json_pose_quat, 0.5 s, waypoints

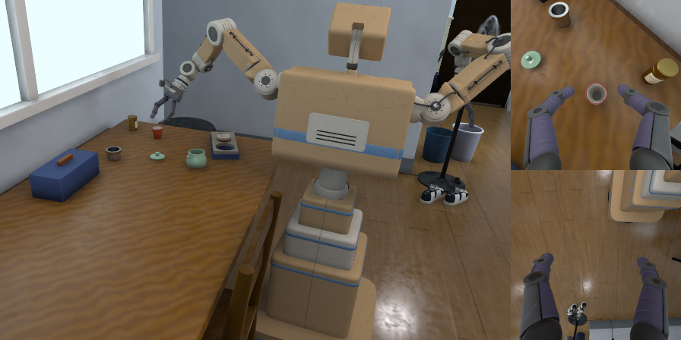R 336 -381 193, -10 0 -100, 0 100 0, 126, tips 0 -74 146, 0 74 147. L 67 747 88, -56 32 -76, 50 87 0, 66, tips 0 42 146, 0 -41 146. Base. Camera -1460 -138 698, 87 26 -43, 32 -95 7
{"right": {"position": [0.336, -0.381, 0.193], "rotation": [0.049, 0.000, -0.999, -0.001], "gripper": 0.126, "thumb": [0.000, -0.074, 0.146], "index": [0.000, 0.074, 0.147]}, "left": {"position": [0.067, 0.747, 0.088], "rotation": [0.332, -0.244, -0.907, -0.087], "gripper": 0.066, "thumb": [0.000, 0.042, 0.146], "index": [0.000, -0.041, 0.146]}, "base": [0.000, 0.000, 0.000]}

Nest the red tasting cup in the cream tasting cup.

{"left": {"position": [0.066, 0.747, 0.060], "rotation": [0.331, -0.241, -0.908, -0.086], "gripper": 0.049, "thumb": [0.000, 0.032, 0.146], "index": [0.000, -0.032, 0.146]}}
